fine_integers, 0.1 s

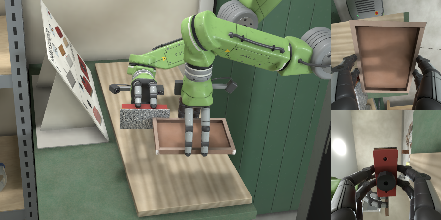R 580 94 157, 17 98 -1, 0 -1 -100, 39, tips 18 -27 145, 18 28 146, -18 28 146, -18 -27 145. L 491 202 164, 0 0 -100, 16 99 0, 126, tips 18 74 146, 18 -70 147, -18 -70 147, -18 74 146. Base. Camera 848 1221 870, -23 -82 -52, -97 24 6
58026,9425,15712,-15778,1378,-1388,3872,1839,-2700,14549,1842,2772,14574,-1842,2786,14602,-1842,-2687,14524,49131,20238,16421,-2489,-31287,-67,12610,1836,7406,14574,1842,-7047,14693,-1842,-7043,14675,-1842,7358,14597,0,0,0

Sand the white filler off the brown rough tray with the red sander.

56530,9912,16048,-15716,1377,-1435,2391,1835,734,12969,1842,-1978,11961,-1842,-2105,11907,-1842,1920,12032,48832,19957,16673,-2736,-31299,-7,11387,1837,3508,15073,1842,-745,14493,-1842,-839,14477,-1842,-241,14098,-46,-7,3
